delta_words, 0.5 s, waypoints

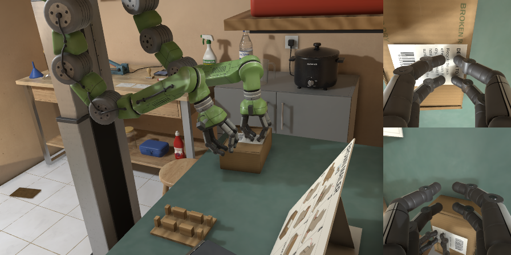R 67 539 1020, 39 91 -16, -84 43 34, 16, tips 19 -16 146, 18 16 146, -18 16 147, -18 -16 147. L 183 579 1171, 5 100 -3, 92 -6 -38, 11, tips 19 17 146, 18 -10 145, -18 -10 145, -18 15 146. Base. Camera 672, -4 41 91, 100 9 0

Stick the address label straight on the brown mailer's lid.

R right 2 down 2 near 1 tipaway 0 open 26t500484500i500516500m500516500r500484500 L left 10 up 14 away 5 tipaway 1 tipleft 1 open 1t500498501i500496502m500496502r500499501 B500500500
